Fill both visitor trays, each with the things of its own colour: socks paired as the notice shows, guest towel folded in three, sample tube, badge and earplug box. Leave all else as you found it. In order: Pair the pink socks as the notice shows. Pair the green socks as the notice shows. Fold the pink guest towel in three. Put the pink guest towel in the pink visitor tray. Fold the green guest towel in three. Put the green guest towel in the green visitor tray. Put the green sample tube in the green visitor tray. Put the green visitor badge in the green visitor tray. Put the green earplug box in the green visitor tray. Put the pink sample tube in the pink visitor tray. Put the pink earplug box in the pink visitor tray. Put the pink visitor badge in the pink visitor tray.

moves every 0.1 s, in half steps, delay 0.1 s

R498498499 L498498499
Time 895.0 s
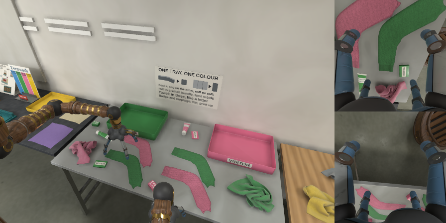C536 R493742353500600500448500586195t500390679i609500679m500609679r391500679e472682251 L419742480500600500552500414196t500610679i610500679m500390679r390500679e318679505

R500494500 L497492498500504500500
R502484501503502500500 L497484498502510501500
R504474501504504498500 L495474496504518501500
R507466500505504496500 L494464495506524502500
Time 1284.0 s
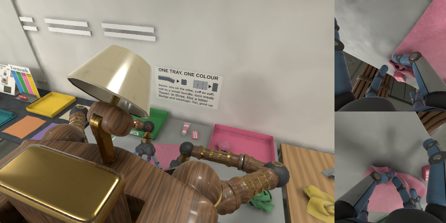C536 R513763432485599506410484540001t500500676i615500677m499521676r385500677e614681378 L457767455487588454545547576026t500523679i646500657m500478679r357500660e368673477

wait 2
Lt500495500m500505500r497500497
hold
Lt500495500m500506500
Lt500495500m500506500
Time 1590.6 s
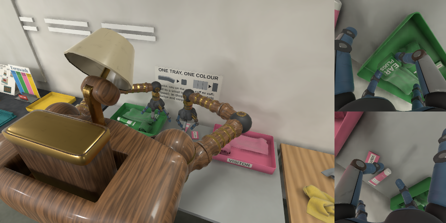C536 R534739526501600504405500533053t500463679i645500659m500536679r357500660e587654435 L475744562497600503464502407055t500531679i616500677m500457681r372500672e382661517

Lr498500499
hold
Lr498500499
Lr498500499
hold
Lr498500499
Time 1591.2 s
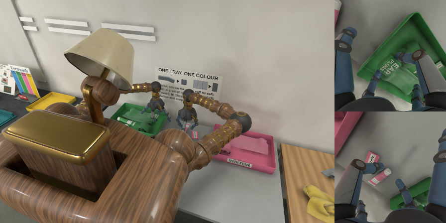C536 R533739526501600504405500532053t500463679i645500659m500536679r357500660e587654435 L475744562497600503464502407055t500531679i616500677m500457681r370500670e382661516

Lr498500499
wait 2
R499500504 L500498500
R499502512 L501498506
R497504518 L502500511
R495506524 L504500515
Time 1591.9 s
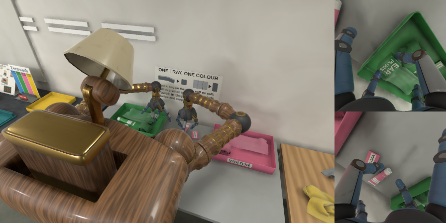C536 R533739527501600503405500533053t500463679i645500659m500536679r357500660e586655436 L475744562497600503464502407055t500531679i616500677m500457681r370500671e383661517

R498510530 L504502518
R498512533 L504502518
R497514532 L505504516500498500500
R497516532501502498500 L504506518
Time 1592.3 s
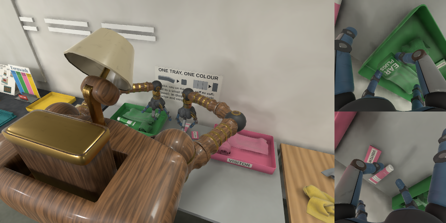C536 R533742534501600503405500532053t500463679i645500659m500536679r357500660e582657440 L476745567497600502464501407055t500531679i616500677m500457681r370500671e386662517

R498518530e468508531 L503508517
R497518528 L502508514
R498518526 L503508512
R498520526 L503508512e526504499
